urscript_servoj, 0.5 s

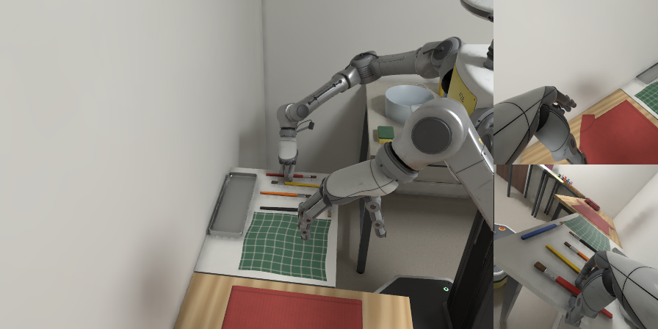R joints 41 56 -58 96 98 -54 -58, 573 -245 784, 0 0 -100, 1 100 0, 13, tips 16 30 122, 18 72 123, 7 47 80, -11 43 71. L joints 5 85 42 120 91 -101 28, 444 540 1287, 0 0 -100, -100 0 0, 104, tips 9 10 133, 25 -112 135, 7 -113 135, -11 -113 131. Torso joints 763. Base. Camera 505 1108 1828, 14 -80 -59, -99 -13 -5
servoj([0.7121, 0.9783, -1.0091, 1.6673, 1.7042, -0.9431, -1.0198]) # right
rq_move(222) # right
set_thumb([0.016, 0.030, 0.122]) # right
set_index([0.018, 0.072, 0.123]) # right
set_middle([0.007, 0.047, 0.080]) # right
set_ring([-0.011, 0.043, 0.071]) # right
servoj([0.0928, 1.4830, 0.7378, 2.0912, 1.5808, -1.7689, 0.4898]) # left
rq_move(0) # left
set_thumb([0.009, 0.010, 0.133]) # left
set_index([0.025, -0.112, 0.135]) # left
set_middle([0.007, -0.113, 0.135]) # left
set_ring([-0.011, -0.113, 0.131]) # left
set_torso([0.763])
set_base([0.000, 0.000, 0.0000])

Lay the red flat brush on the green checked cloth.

rq_move(255) # right
set_thumb([0.018, 0.039, 0.122]) # right
set_index([0.019, 0.063, 0.124]) # right
set_middle([0.006, 0.047, 0.081]) # right
set_ring([-0.011, 0.043, 0.072]) # right
servoj([0.0931, 1.4834, 0.7367, 2.0905, 1.5808, -1.7684, 0.4897]) # left
set_base([0.000, 0.000, 0.0001])
